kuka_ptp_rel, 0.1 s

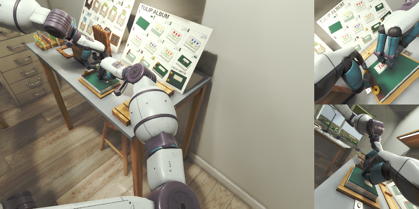R joints 97 23 -70 96 114 -41 -51, 653 241 44, -8 58 -81, -11 81 58, 0, tips 23 62 150, 35 69 156, 9 67 156. L joints 142 76 -114 125 59 -56 54, 669 337 41, 0 1 -100, -100 9 0, 5, tips 25 -39 133, 28 -72 135, 9 -56 79. Torso joints 298. Base. Camera 369 -446 578, 48 54 -69, 78 -62 6

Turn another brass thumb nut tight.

L: PTP_REL {A1 -0.02, A2 0.37, A3 0.21, A4 -0.80, A5 3.37, A6 2.10, A7 -6.70}
L: GRIP(0.0)
